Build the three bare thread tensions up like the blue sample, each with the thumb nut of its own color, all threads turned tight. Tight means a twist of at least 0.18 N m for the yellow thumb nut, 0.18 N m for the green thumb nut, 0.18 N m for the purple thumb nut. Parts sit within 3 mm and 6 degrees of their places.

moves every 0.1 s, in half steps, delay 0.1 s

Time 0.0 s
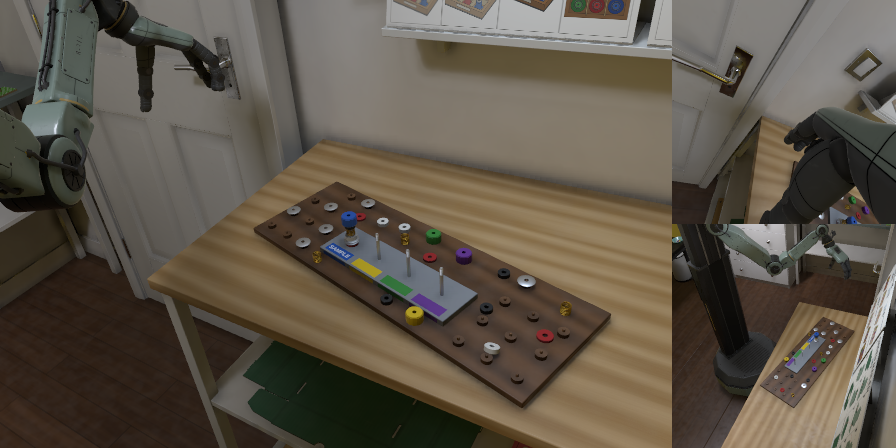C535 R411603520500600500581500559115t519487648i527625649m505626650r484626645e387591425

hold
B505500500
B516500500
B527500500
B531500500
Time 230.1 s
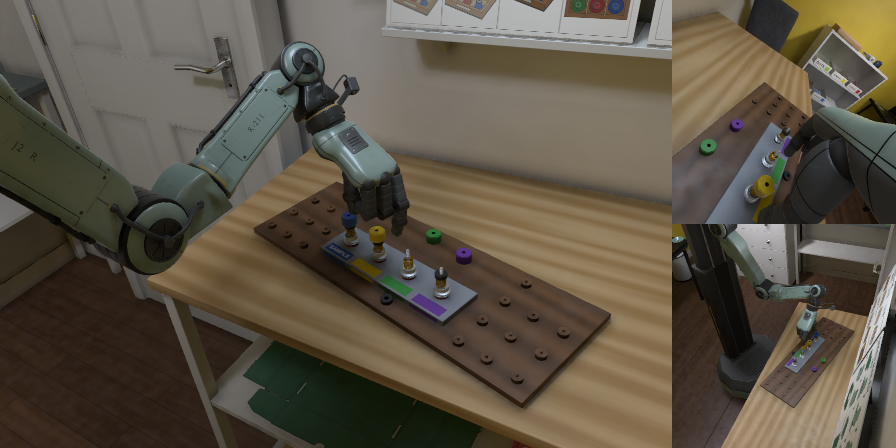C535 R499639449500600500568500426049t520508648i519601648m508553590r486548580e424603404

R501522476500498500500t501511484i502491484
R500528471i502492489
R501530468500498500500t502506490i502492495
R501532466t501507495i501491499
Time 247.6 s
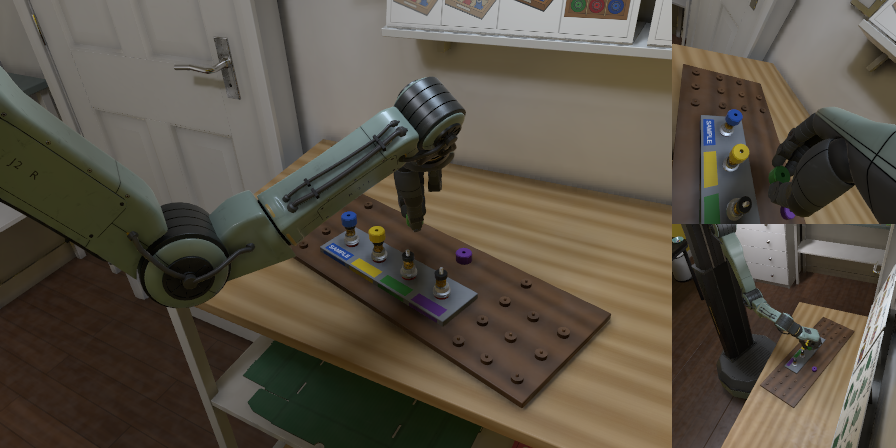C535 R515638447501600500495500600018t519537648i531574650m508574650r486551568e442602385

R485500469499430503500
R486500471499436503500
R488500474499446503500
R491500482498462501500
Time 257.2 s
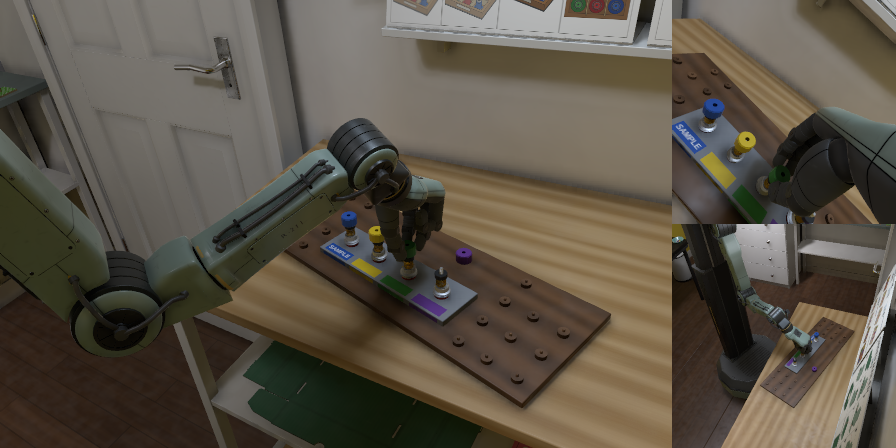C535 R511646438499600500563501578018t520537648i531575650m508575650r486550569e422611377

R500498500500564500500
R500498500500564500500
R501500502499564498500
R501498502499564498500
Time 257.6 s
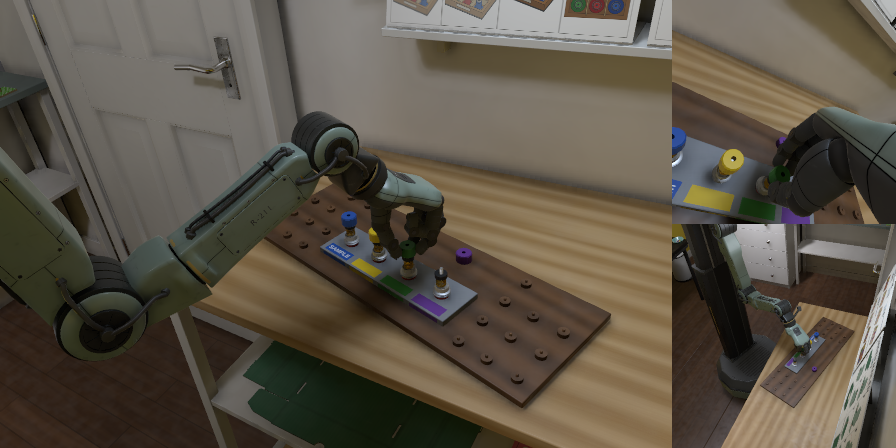C535 R511646438499600500592500538018t520537648i531575650m508574650r486551568e415613378

R500498500500564500500
R502500499500566500500
R502500499500570500500
R502498499498574501500
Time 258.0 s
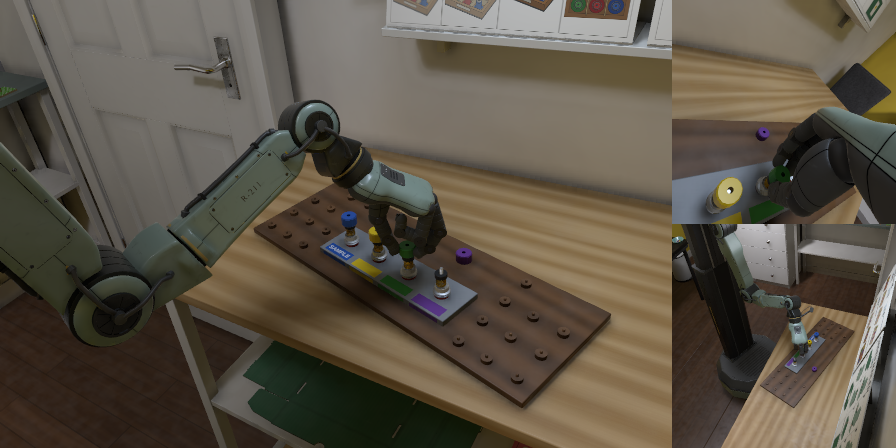C535 R511646438500600501599500483018t520537648i531574649m508574650r486551568e417611385

R502498499498578501500t500519494m500492497r500501499
R503500501498580501500
R502498499498582501500
R502498499499586503500
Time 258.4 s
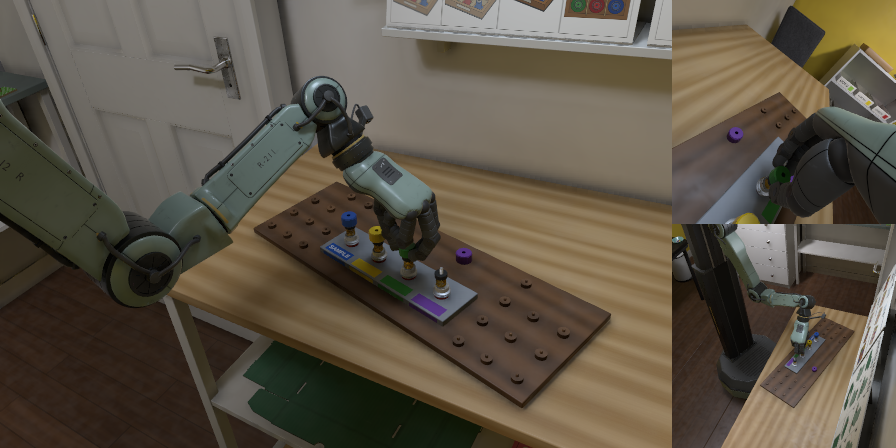C535 R511646438501600501577500436018t519537648i531574649m508575650r486552567e423607393

R502498499499578503500
R501498497498546501500
hold
R499498498499502503500t504520494i499493498m499491496
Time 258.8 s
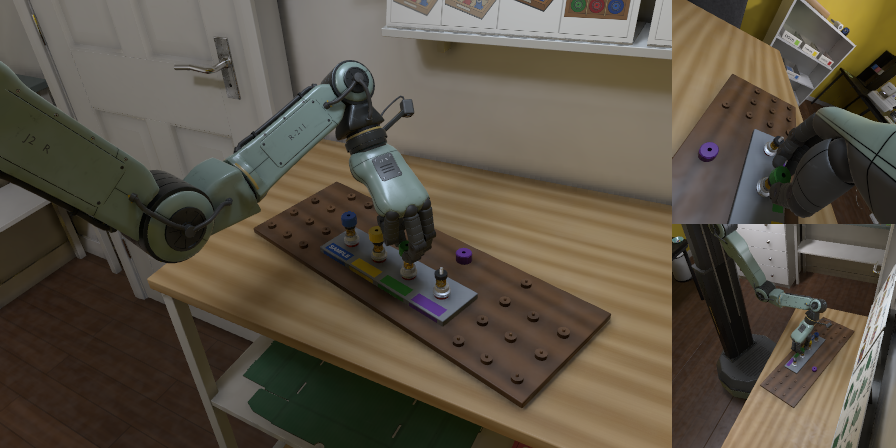C535 R511646439501600500541499409018t518537648i531574649m508575650r486552567e433600404

hold
hold
Rt502514497i499495499m500494498
R501498497501498502500t500504499i500498499m500498499
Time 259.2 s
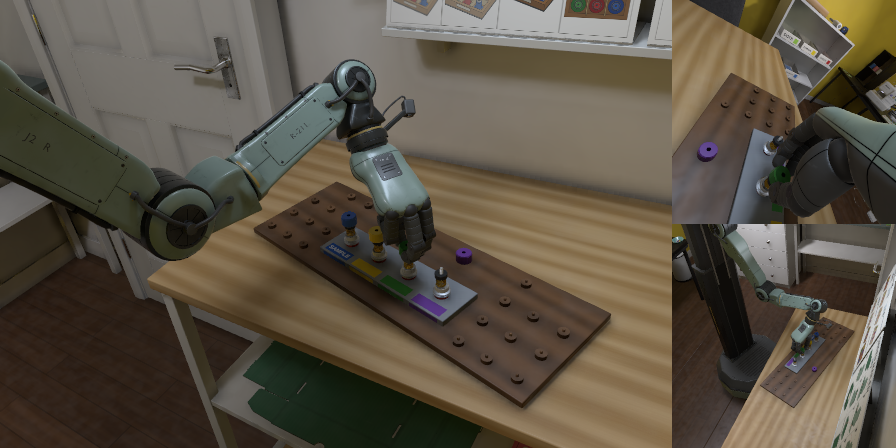C535 R511646439500600500541500409018t519537648i531574650m508575650r486552567e433599405

Rt500499500i500501500m500501500
R499500498500498500500
R500500500500498500500i500501500m500501500
R500500500500490500500t500500499i500501500m500501500
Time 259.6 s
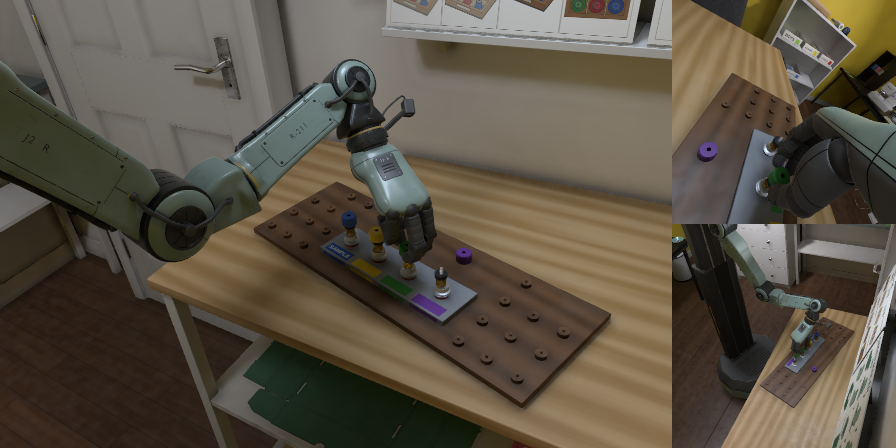C535 R511646438500600500542500409022t519534649i531575650m508576650r486552567e433599404

R499500498500462500500t500498500i500504500m500504500
R497500499500432500500t500497500i500503500
R497500499500418500500t500498500
R499500498502416499500i500501500r500499503
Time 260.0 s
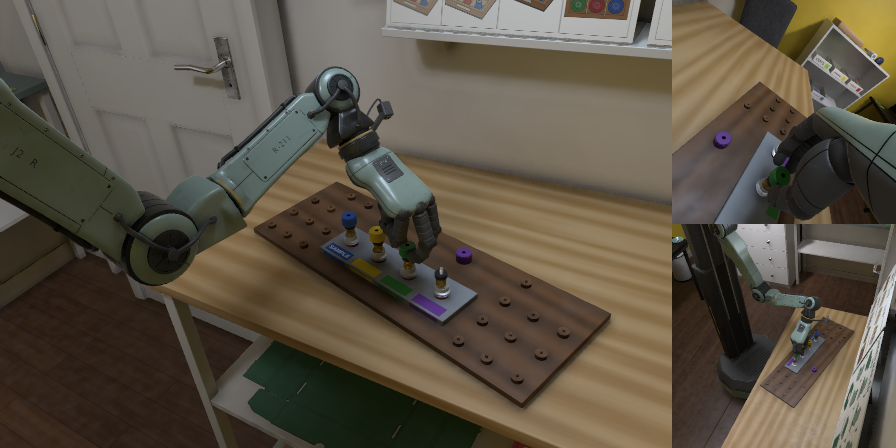C535 R511646438499600500577500436028t519532649i531578650m508580650r486552567e425606396

R499500498502418499500r500499506
R500500500502422499500i500501500r500499506
R500500500502426499500t501500500r500499507
R501500497502430499500i500501500r500499506
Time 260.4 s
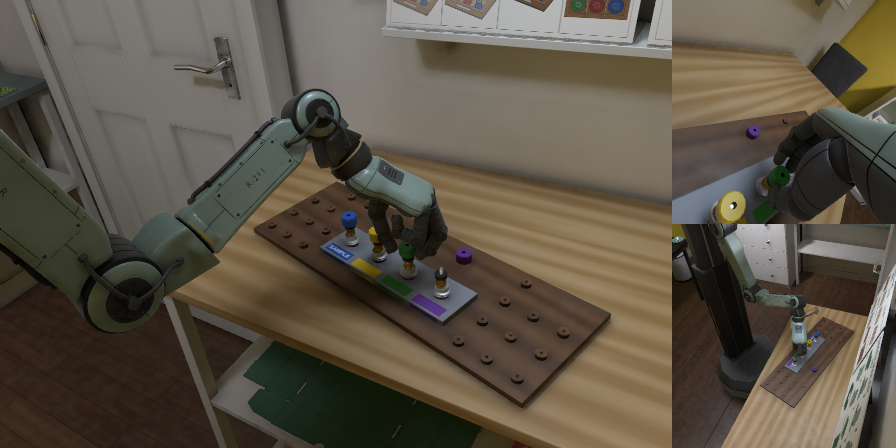C535 R511646438499600500599501483029t519532648i531579650m508580650r487550573e418611387

R501500497502432499500r500498505
R500500500502434499500
R500500500502436499500
R500500500502436499500
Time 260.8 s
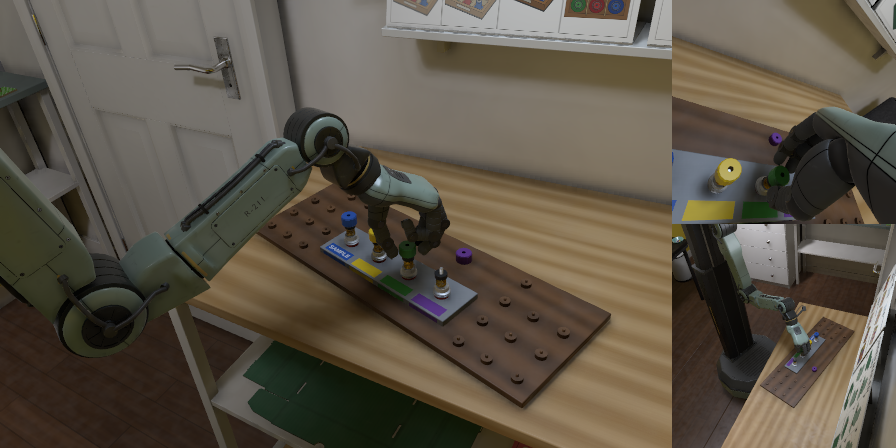C535 R511646438500600499594500533029t519532648i531580650m508580650r487548579e415613379

R502500499501436502500
R502500499501436502500
R502500499501436502500
R500500500500434500500
